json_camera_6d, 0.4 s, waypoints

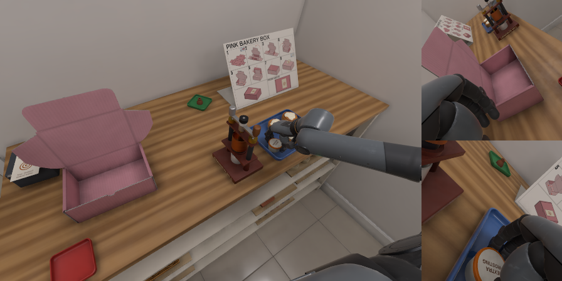R 258 13 774, 10 62 78, -53 -63 57, 44, tips 17 15 124, 26 78 125, 6 74 125, -13 40 67. L -548 102 438, -1 68 73, -79 44 -42, 32, tips 16 -22 123, 26 -71 124, 6 -70 125, -15 -71 121. Base. Head -17 47. Camera 1468, 0 -68 -73
{"right": {"position": [0.258, 0.013, 0.774], "rotation": [-0.843, 0.466, -0.268, -0.529, -0.628, 0.570], "gripper": 0.044, "thumb": [0.017, 0.015, 0.124], "index": [0.026, 0.078, 0.125], "middle": [0.006, 0.074, 0.125], "ring": [-0.013, 0.040, 0.067]}, "left": {"position": [-0.548, 0.102, 0.438], "rotation": [0.611, 0.585, -0.533, -0.791, 0.444, -0.420], "gripper": 0.032, "thumb": [0.016, -0.022, 0.123], "index": [0.026, -0.071, 0.124], "middle": [0.006, -0.070, 0.125], "ring": [-0.015, -0.071, 0.121]}, "base": [0.000, 0.000, 0.000], "head": [-0.290, 0.824]}

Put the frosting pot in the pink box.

{"right": {"position": [0.258, -0.014, 0.745], "rotation": [-0.843, 0.466, -0.268, -0.529, -0.628, 0.570], "gripper": 0.029, "thumb": [0.017, 0.022, 0.123], "index": [0.026, 0.076, 0.124], "middle": [0.006, 0.072, 0.124], "ring": [-0.013, 0.040, 0.064]}, "left": {"position": [-0.548, 0.102, 0.438], "rotation": [0.611, 0.585, -0.533, -0.791, 0.444, -0.420], "gripper": 0.031, "thumb": [0.016, -0.022, 0.123], "index": [0.025, -0.070, 0.124], "middle": [0.006, -0.070, 0.124], "ring": [-0.015, -0.071, 0.121]}, "base": [0.000, 0.000, 0.000], "head": [-0.289, 0.824]}
